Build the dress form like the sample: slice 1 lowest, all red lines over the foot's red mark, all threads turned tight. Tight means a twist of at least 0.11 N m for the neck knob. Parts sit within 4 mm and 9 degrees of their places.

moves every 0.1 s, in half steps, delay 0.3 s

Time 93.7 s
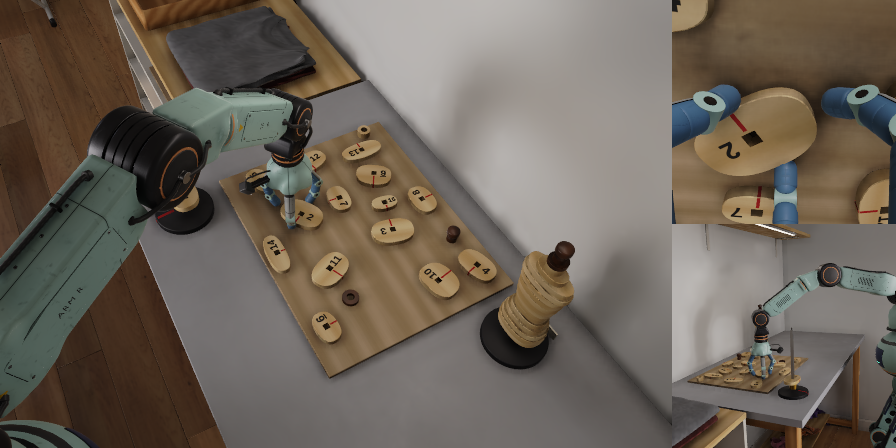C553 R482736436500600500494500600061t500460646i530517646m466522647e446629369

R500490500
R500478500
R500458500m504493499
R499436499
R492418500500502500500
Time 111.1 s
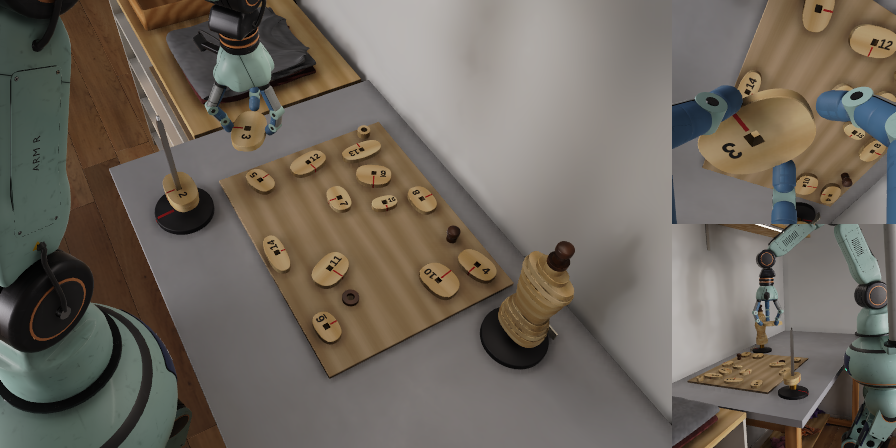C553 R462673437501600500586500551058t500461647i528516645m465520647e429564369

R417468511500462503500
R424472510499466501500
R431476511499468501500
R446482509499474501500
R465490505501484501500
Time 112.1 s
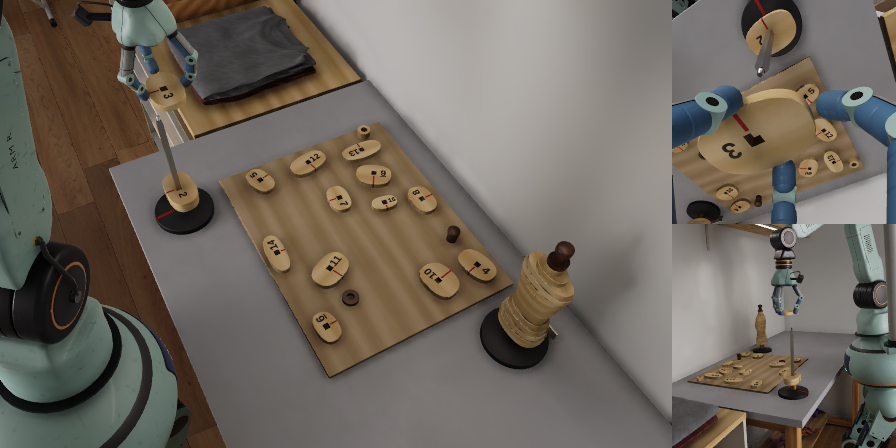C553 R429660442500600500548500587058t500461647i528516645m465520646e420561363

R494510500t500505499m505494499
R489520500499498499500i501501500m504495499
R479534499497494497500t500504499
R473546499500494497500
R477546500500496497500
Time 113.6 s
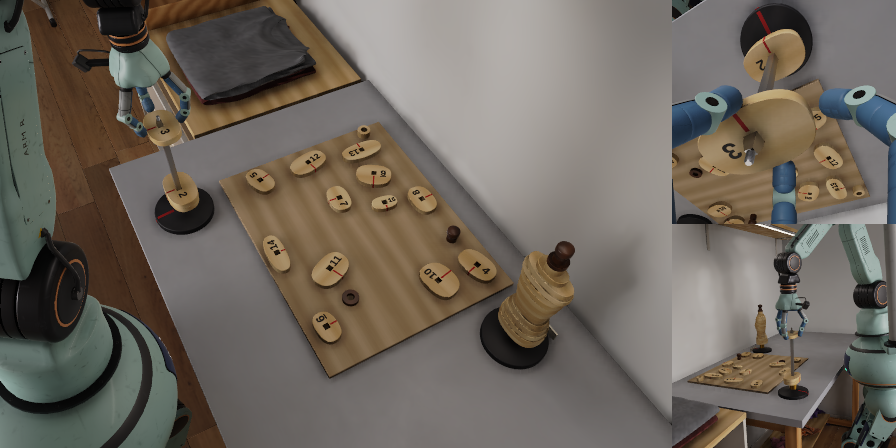C553 R424683442506600493545504589060t500461646i530517646m465520647e418567378

R500544503483500489500
R499546504483500489500
R499550501486500489500
R499562501
R500574500497498497500
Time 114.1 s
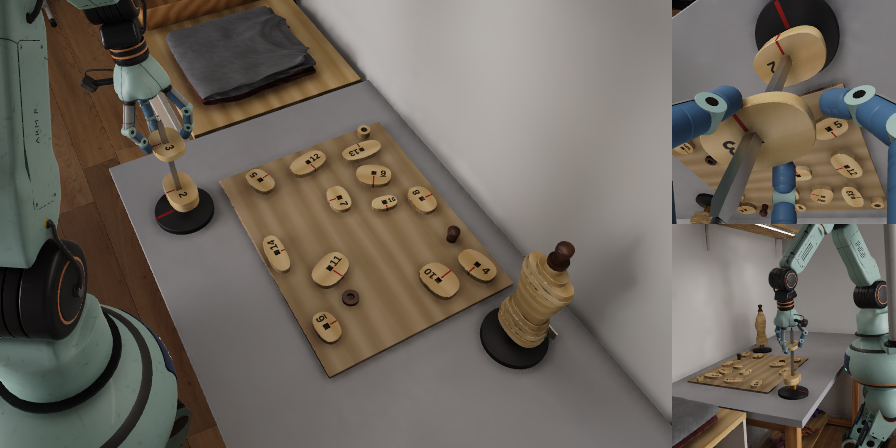C553 R423695442517596477546513588060t500461646i530517646m465520646e416575392

R500576500
R500574500
R501562501501500501500
R501542501t500503500m505497500
R500530500
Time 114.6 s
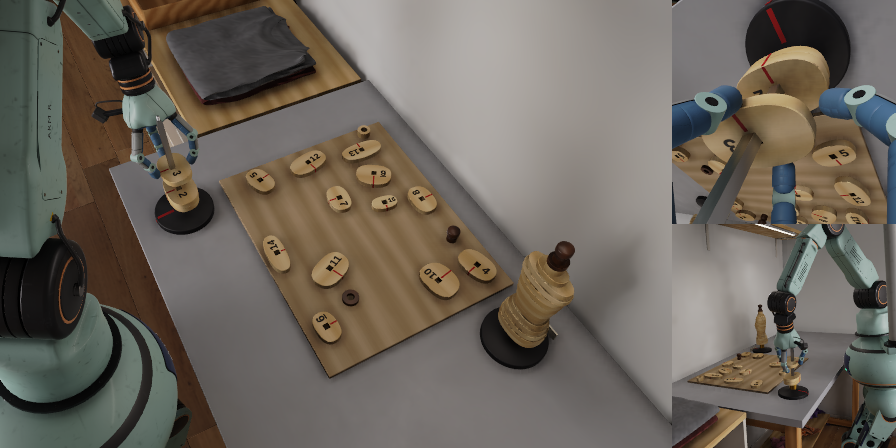C553 R423714441520594472546516587060t500461646i530517646m465520646e415586405

R500522500t500503500m504498500
Rt500501500m500499500
R500502500t500499500i501501500m498500500
R500502500t500497499i503502500m496501499
Rt500495499i505503500m494502499
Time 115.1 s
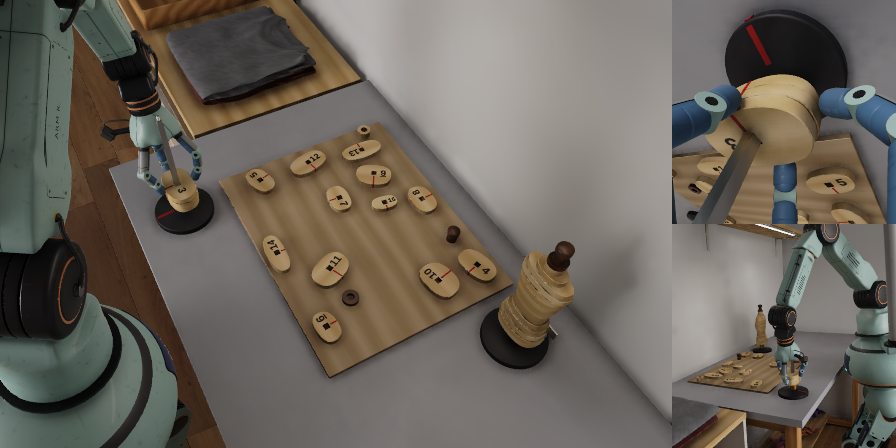C553 R423721442520594473546515587061t500460647i530517646m465521647e415590409

Rt500490500i511506501m491504500
Rt500493500i510506500m495503500
hold
hold
hold
hold
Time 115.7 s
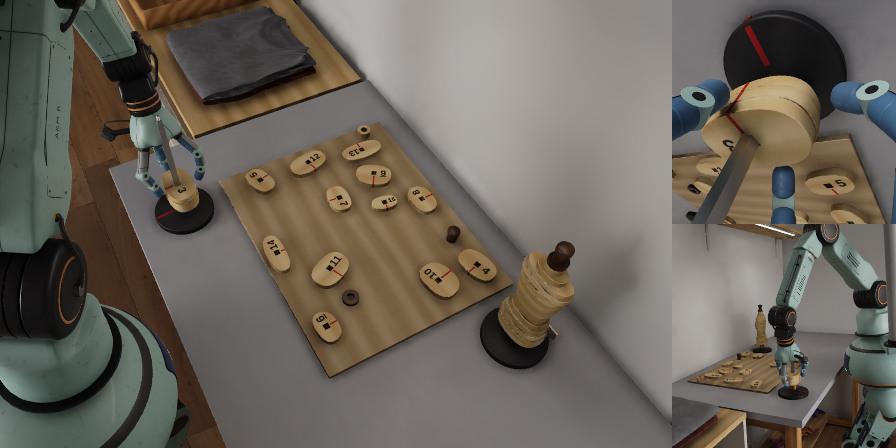C553 R424722442520594473546515587081t500451646i540523647m457524647e415591409

hold
R500488500
R500472500
R500448500
R500426500
R500408497
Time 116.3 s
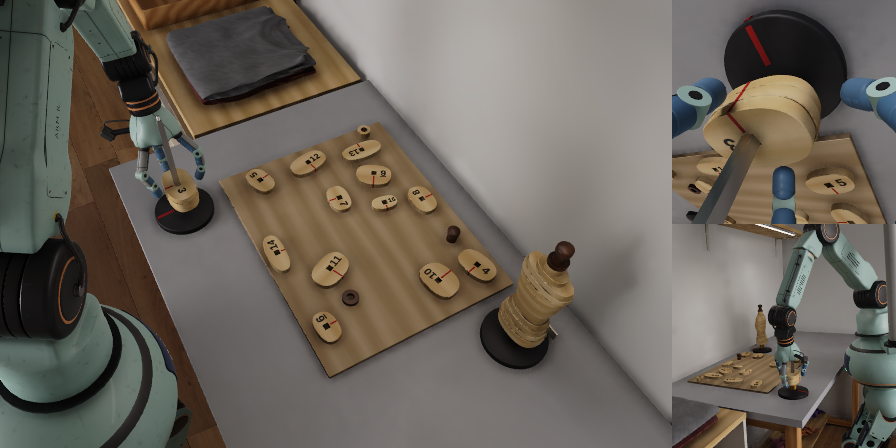C553 R424720442520594473546515587082t500451646i542524646m458524646e415589408

R500394497501500501500
R501396499511500508500
R503400497523500517500
R503402494529500519500
R503404494529500519500
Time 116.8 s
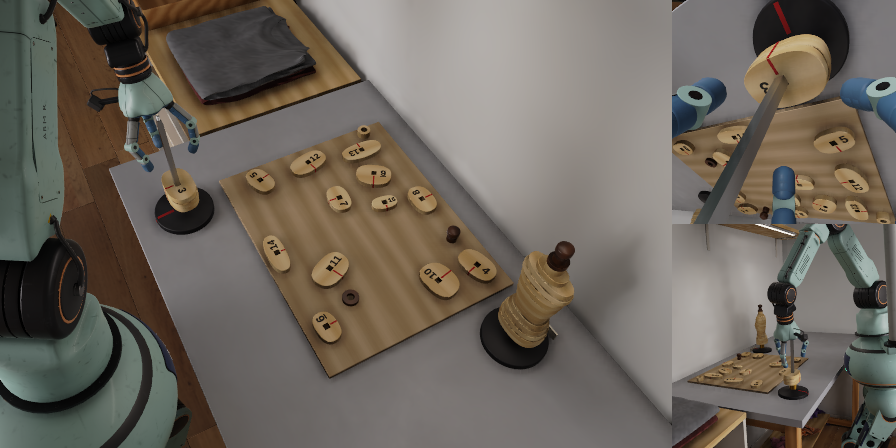C553 R423697442518595475546514588082t500451646i542524646m458524646e416575392

R504398496523500517500
R513400496513500513500t500505500i496498500m504498500
R545430491504498507500
R580470483500494503500t500505500i496498500m504498500
R600504480499492501500t500501500i498499500
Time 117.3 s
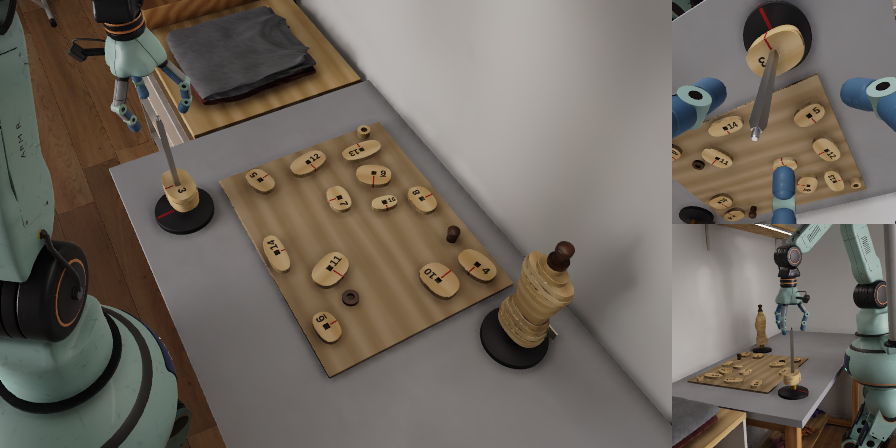C553 R424669441503600499545500589082t500451646i542524646m458524646e419562365

R607526476499492499500t500503500i496498500m504498500
R606538477499492499500t500502500i498499500m502499500
R606542477499492499500t500503500i496498500m504498500
R606544477500492497500
R603546477500492497500t500500501i501500500m499500500
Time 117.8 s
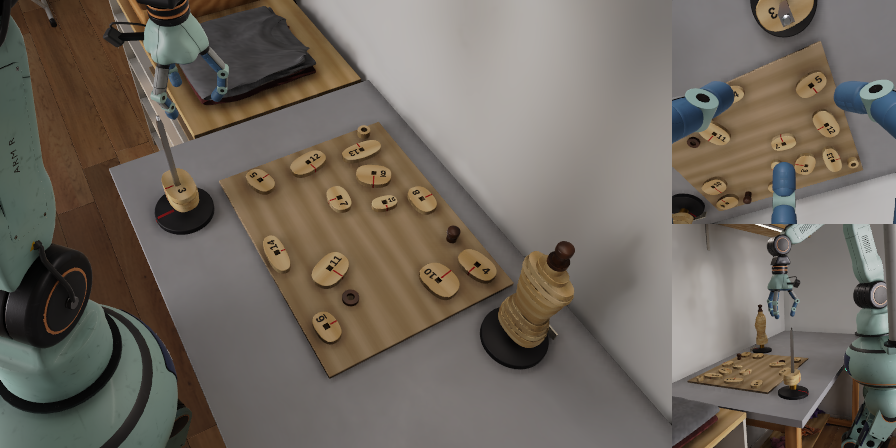C553 R447666436499600500539500592071t500456646i537522646m463522646e424562364

R603550477499492499500t500499500i501501500m499501500
R603550477499492499500m498501500
R600550477500492497500
R600550477500492497500
R603550477499492499500
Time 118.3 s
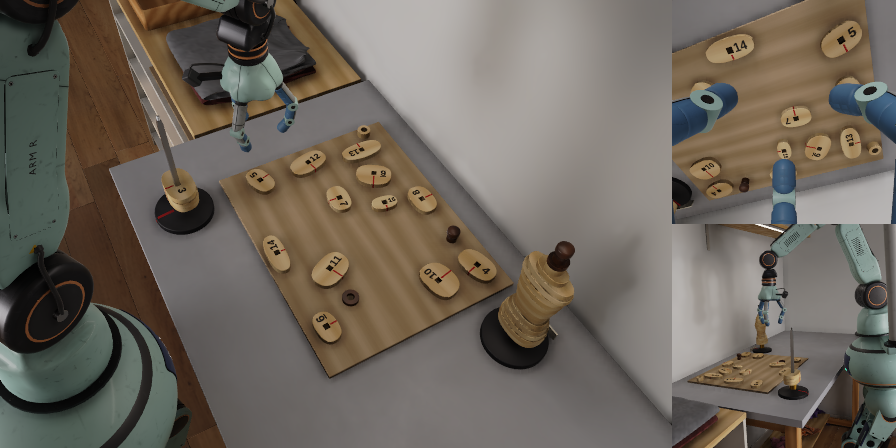C553 R475678429499600500532500595068t500458647i536521646m464521646e436567371

R602550479499492499500
R602550479500492497500
R600550477500492497500
R600550477499492499500
R603550477499492499500
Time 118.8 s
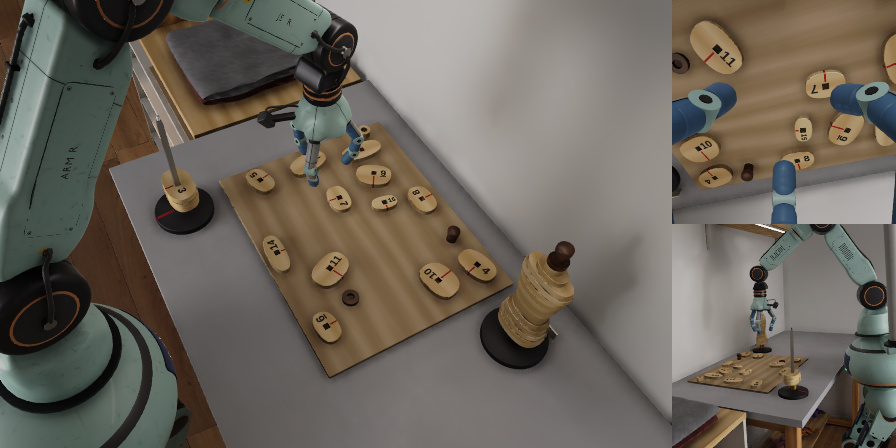C553 R502691423499600500525500597069t500457646i536521646m463521646e453577376

R603550477500492497500
R600550477500492497500
R599550479500492497500
R600550477499492499500
R602550479499492499500
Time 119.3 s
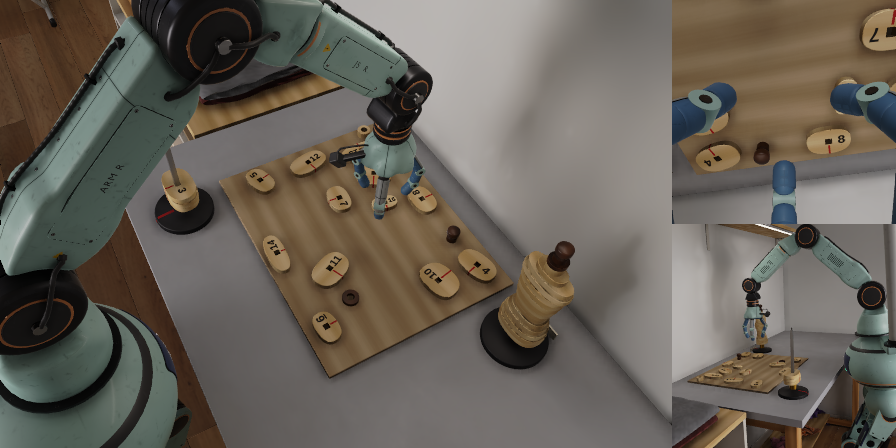C553 R530704417499600500517500598069t500457646i536521646m463521646e472592379

R597548480500492497500
R587542482501494499500
R575536483501494499500
R554528488
R531516494500498497500
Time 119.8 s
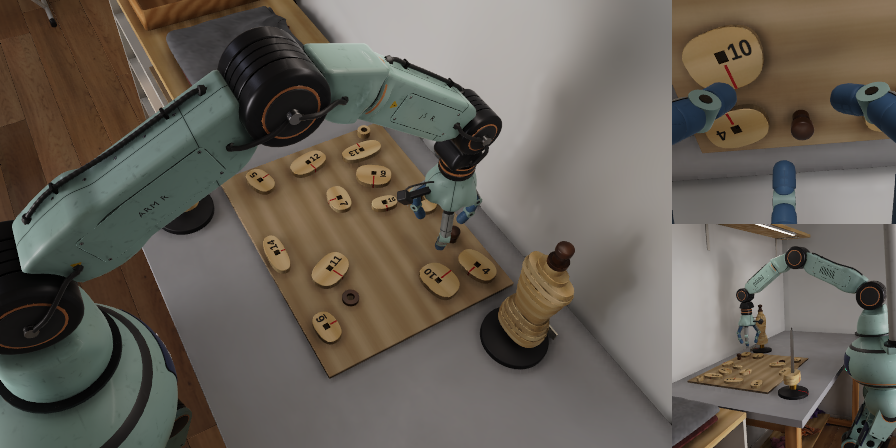C553 R556717410499600500510500600069t500457646i536521646m463521646e488615377

R514506497
R503502500
hold
hold
R501508501
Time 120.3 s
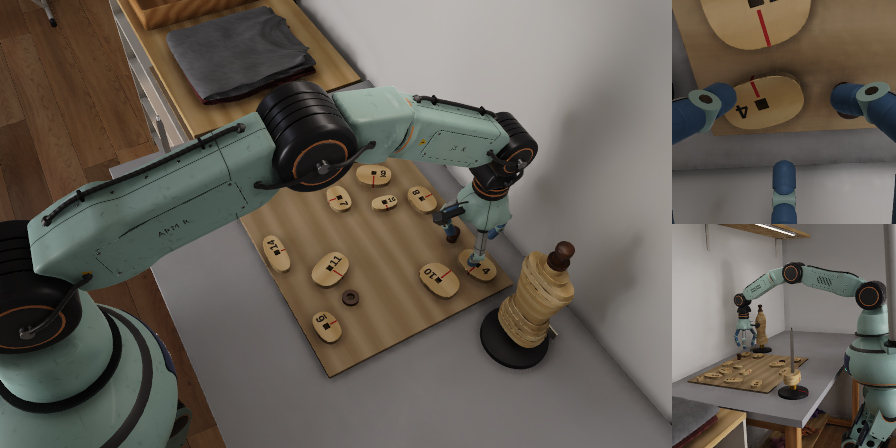C553 R567722408500600500507500600069t500457646i536521646m463521646e493625376

R500518503
R501532504
R501542504
R501546504500498500500
R500542503
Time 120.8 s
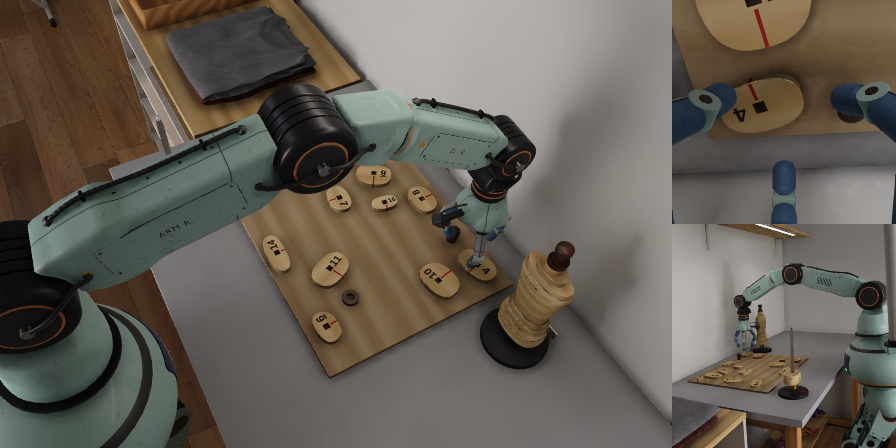C553 R567726408500600500507500600069t500457646i536521646m463521646e493628377

R500532500500500500500
R500520500
R500508500
hold
Rt500506500i496497500m504497500
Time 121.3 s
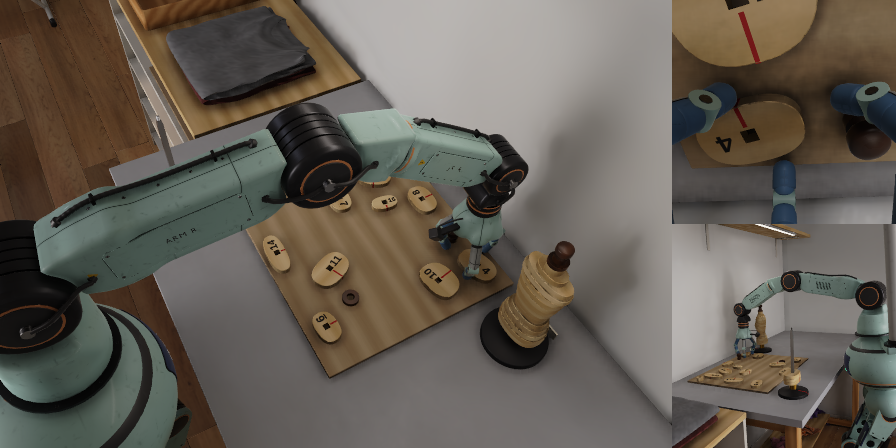C553 R567735409500600500507500600069t500457646i536521646m463521646e495635378

Rt500510500
Rt500505500
Ri496498500m501500500
Rt500498500i496498500
Rt500504499i497498499m504497499
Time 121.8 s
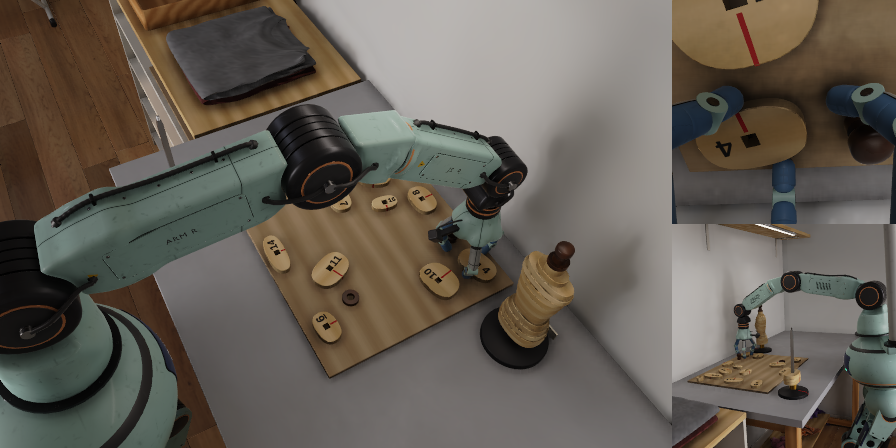C553 R567736409500600500507500600061t500463647i533519646m466520647e495635378

Rt500506499i496498499m506496499
Ri497498499
Rt500505499m506496499
Rt500505499i498499500m505495499
Rm504494499
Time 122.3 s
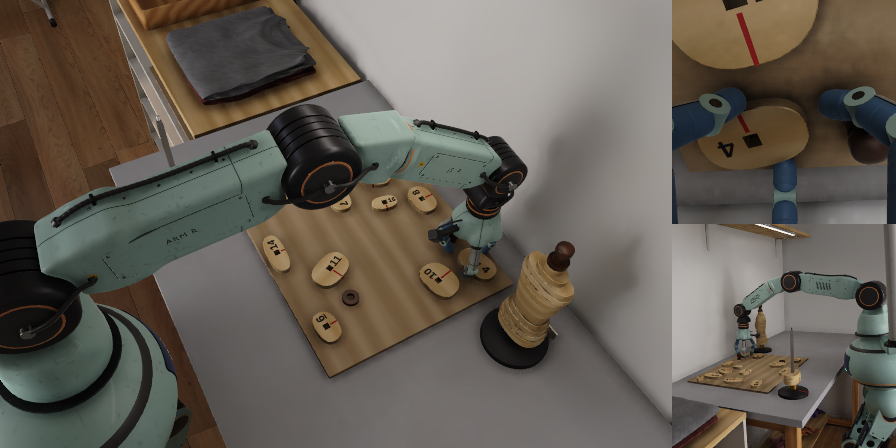C553 R567736409500600500507500600055t500464646i528516646m468521646e495635378

hold
R500490500
R500476500
R499454499
R496434499
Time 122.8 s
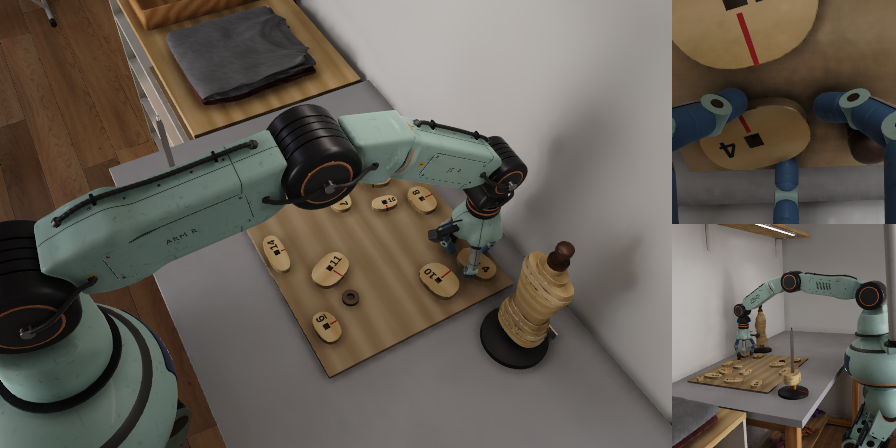C553 R567735409500600500507500600053t500464646i526515646m468521646e494635378

R482418505
R461414509500502500500
R435424515500504500500
R415442518499504501500
R407454521499504501500
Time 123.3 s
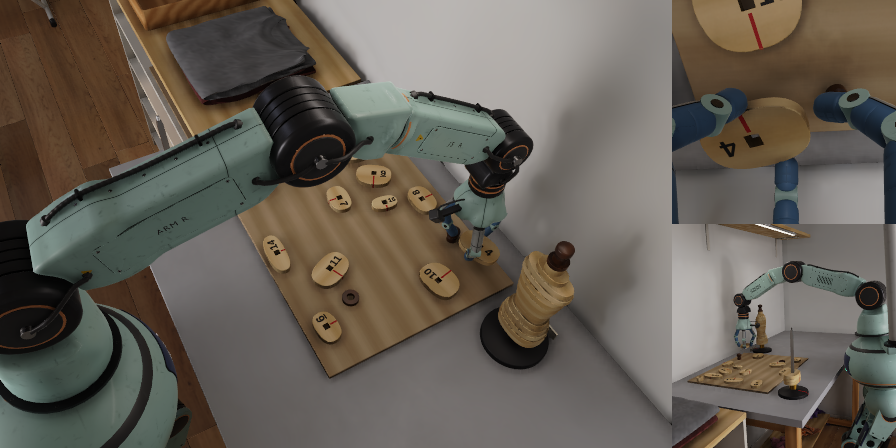C553 R561715410501600500508500600053t500464646i526515646m468521646e490618377

R404458524500504500500
R404460521500504500500m503493499
R403458520499506501500
R403458523500506503500
R404460524501504501500
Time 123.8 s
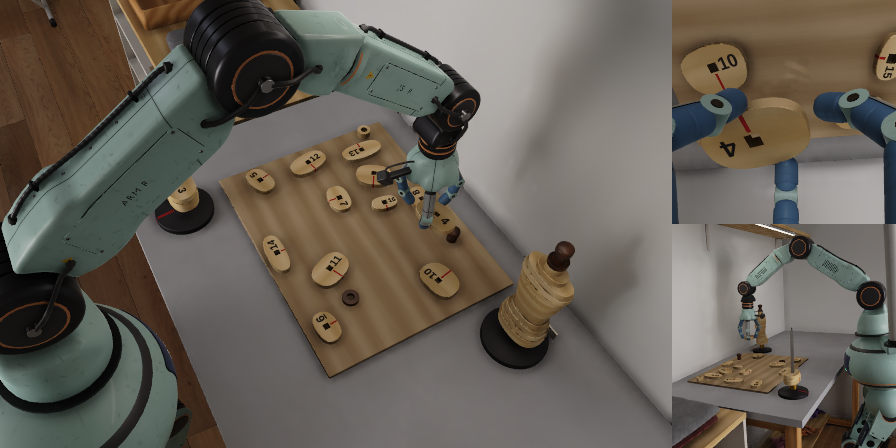C553 R538703416502600500511500599053t500464646i526515646m468520646e473594378

R406460523500504500500
R404458521499504501500
R403458523499504501500
R403460523501506501500
R404460521501506501500
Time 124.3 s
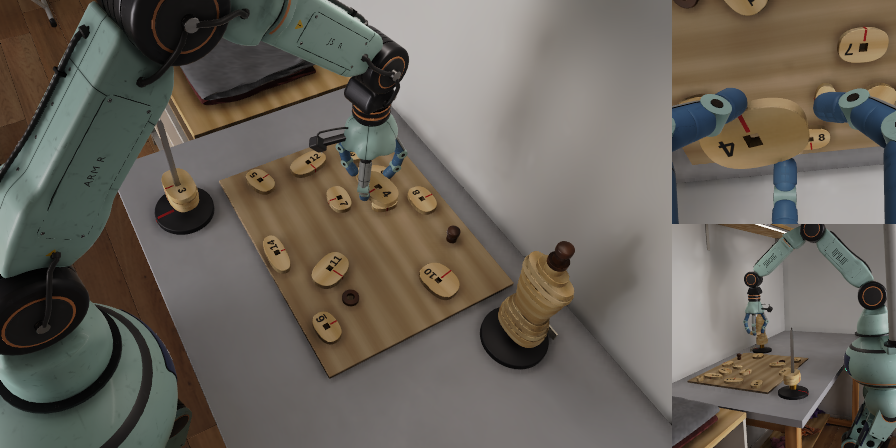C553 R512692422502600500516500599054t500464646i526515646m467520647e456578377

R404458521499504501500
R403458523499504501500
R401458524501504501500
R404460521501506501500
R404460521
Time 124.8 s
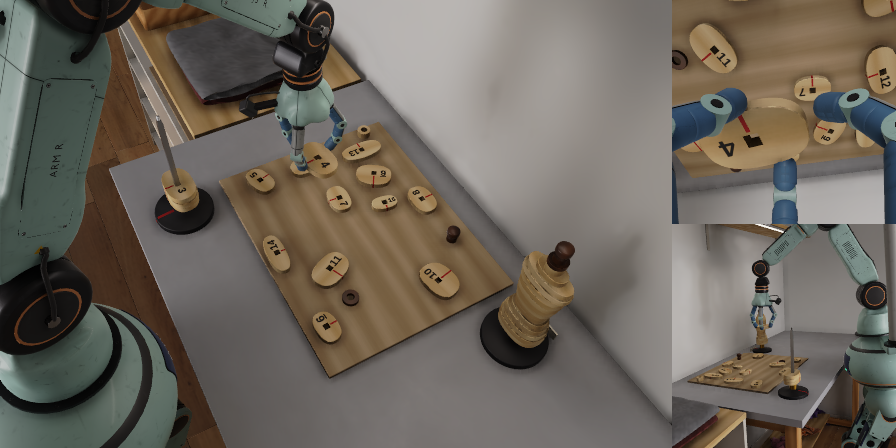C553 R485681428502600499521500598054t500464646i526515646m467520647e439568372

R403460523499504501500
R401460524500506500500
R403464523501506501500
R400466523500504503500
R400468523500504503500
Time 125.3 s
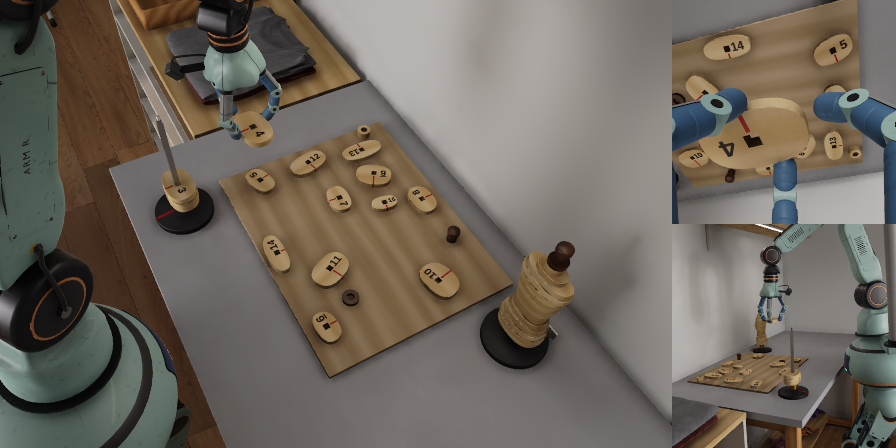C553 R458670434503600499525500597054t500464646i526515646m467520647e427563365

R404472524501504501500
R413476521500504500500
R427482518499504501500
R448488513
R469492509
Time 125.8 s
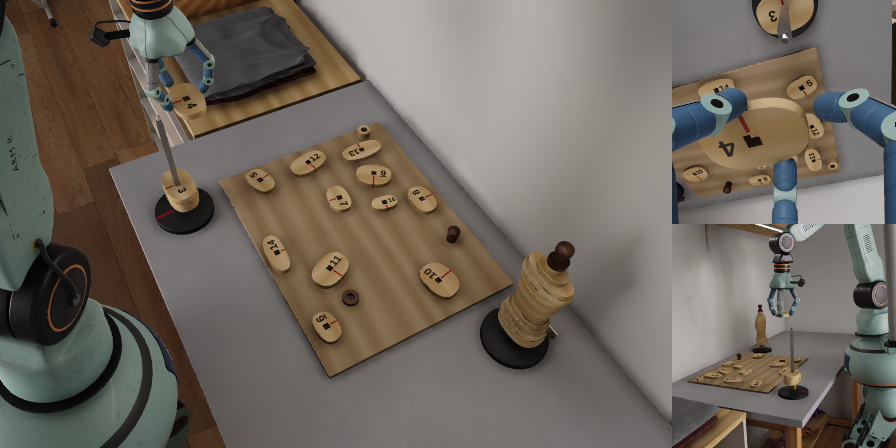C553 R432662440504600499529499596054t500464646i526515646m467520647e420561362

R487496504501500501500
hold
hold
hold
R497510497i501500500
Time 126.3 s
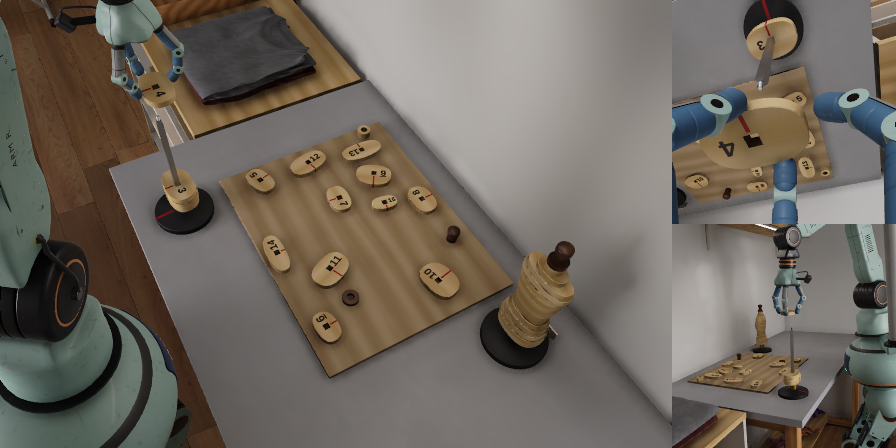C553 R424660442503600500530499595054t500464646i526515646m467520647e418561363

R494524497499498499500t500504500m503495499
R489540497499496496500
R487548499i501501500
R491546497500498497500t500504499i501501500
R496538499m502495499
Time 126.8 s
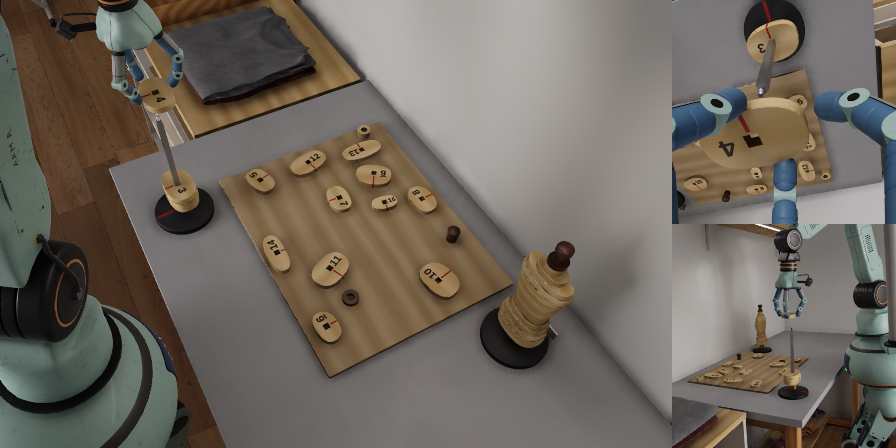C553 R423665442504600499529500596054t500464647i527515646m467520647e418562365

R499532499500498500500
R500530500
R500532500
R500536500497500497500t500503499m503496499
R499540501491500492500i501500500
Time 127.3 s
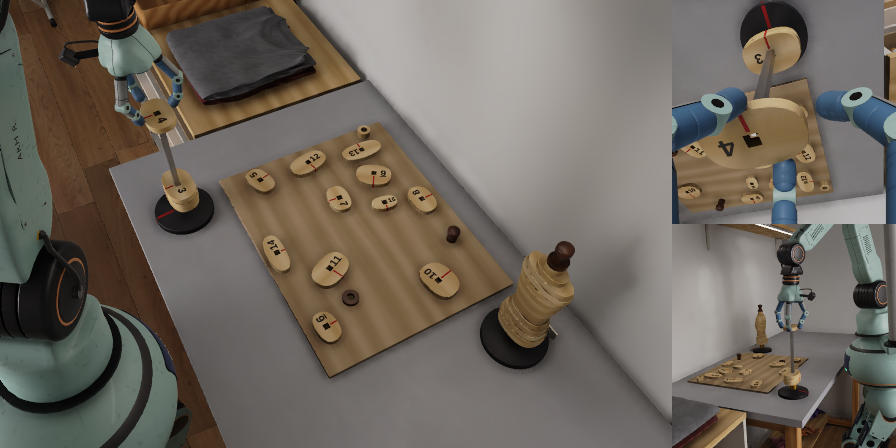C553 R422675441506600499527500596055t500464647i528516646m466520647e418563370

R497546503487500487500
R497548503487500487500
R497550503487500485500
R500548503487500485500
R499552501486500486500
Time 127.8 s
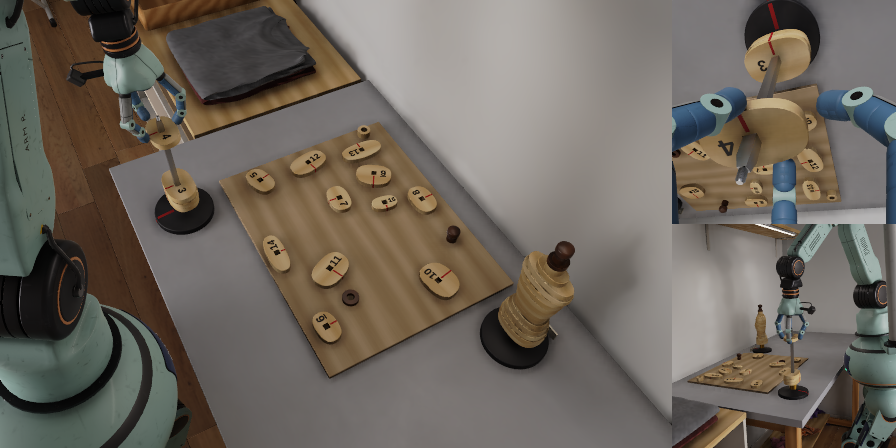C553 R422688441514598489528507596056t500464647i529516646m467520647e416568381

R499560501490500490500
R499570501494500494500
R500574500
R500570500
R500560500
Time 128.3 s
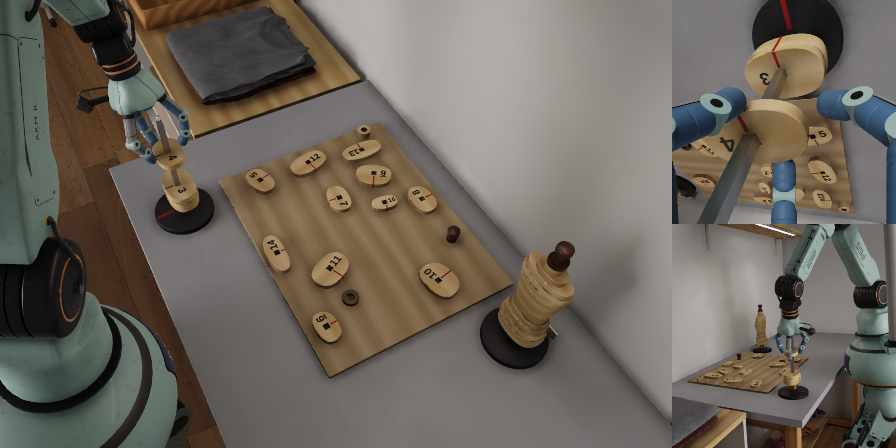C553 R422703441523595480529513595056t500464647i529516646m467519646e413578396

R499544501
R499530501
R500520500t500503499m503498499
R501510501t500501500m501499500
Rt500499500i501501500m499501500
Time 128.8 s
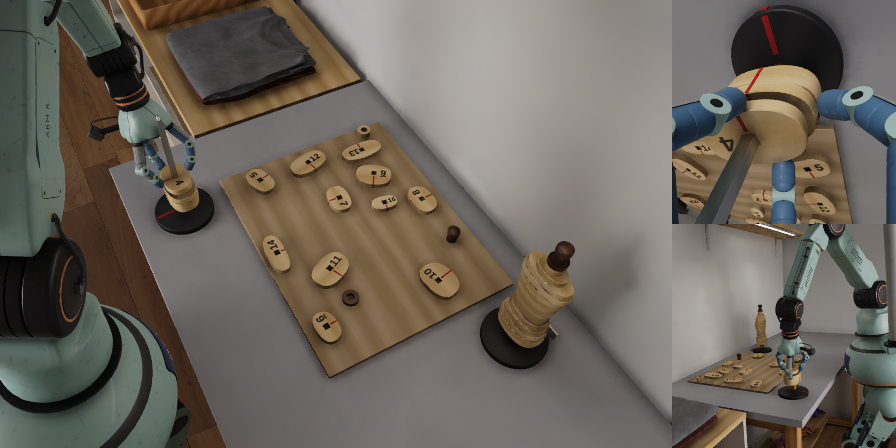C553 R422717441524595480529513595056t500464647i529516646m466519646e413585405

Rt500496500i503502500m497502500
Rt500495500i505503500m495503500
Rt500489500i510506501m492504500
Rt500492500i509505501m495503500
Rt500495500
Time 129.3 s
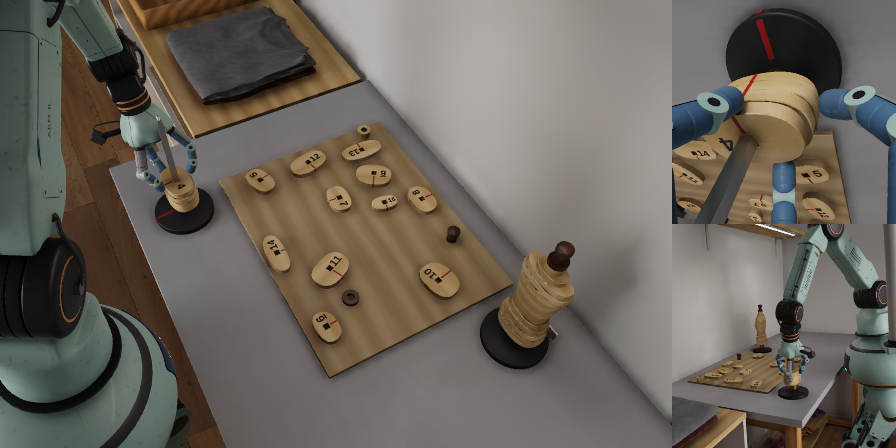C553 R422718441523595480529513595062t500460647i531518646m464521646e413586405

Ri503502500
hold
Ri501501500
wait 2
R500490500
R500476500
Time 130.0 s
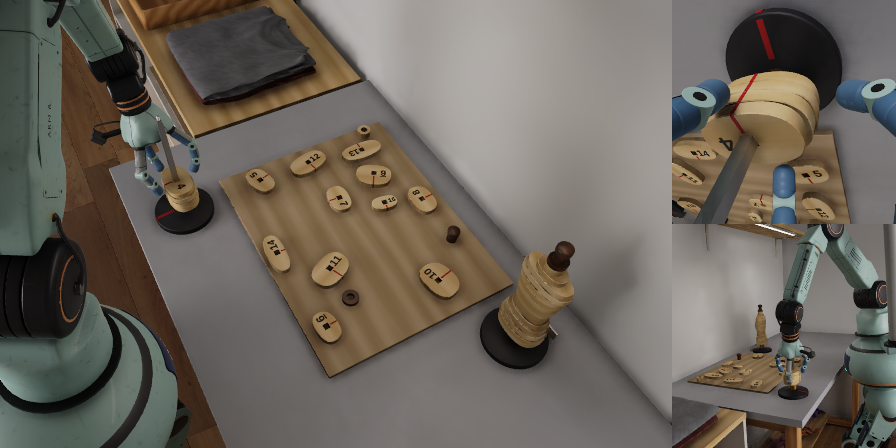C553 R422718441523595480529513595078t500453647i540523647m459524646e413586405

R499452499
R499430499
R501412499501500501500
R501400499504500504500
R503394497513500513500t500501500
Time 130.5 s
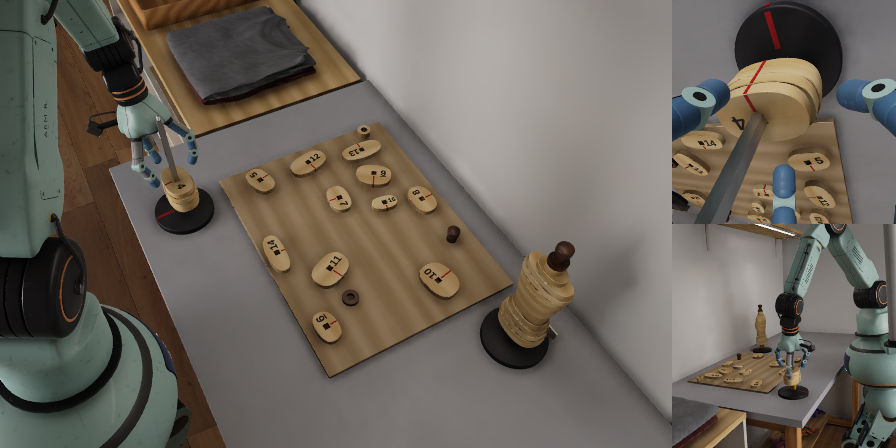C553 R422708441523595480529513595078t500453647i540523647m459524646e413580399

R504396496520500520500
R504400496523500525500
R506400497522500524500
R508398500513498518500
R517404503503492511500t500494500i505503500m495503500
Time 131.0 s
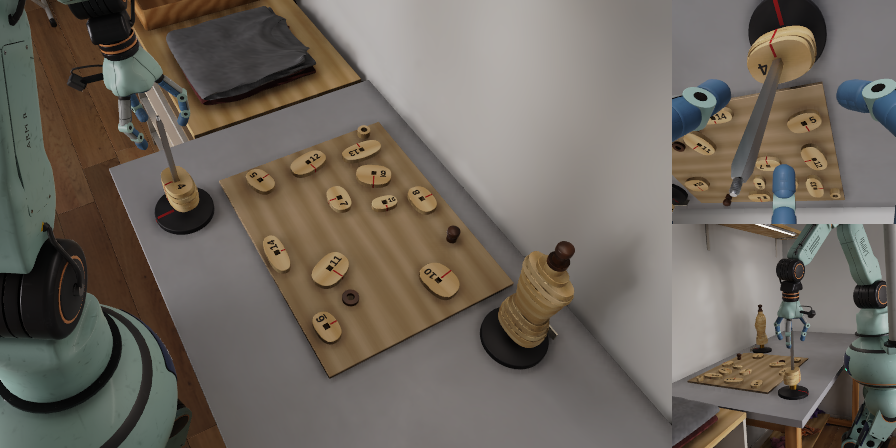C553 R422678441508600497528501596078t500453647i540523647m459524646e417565375

R535440509497480506500
R557482516497468503500
R567508517497464500500
R567518517499462499500
R561524515500462497500
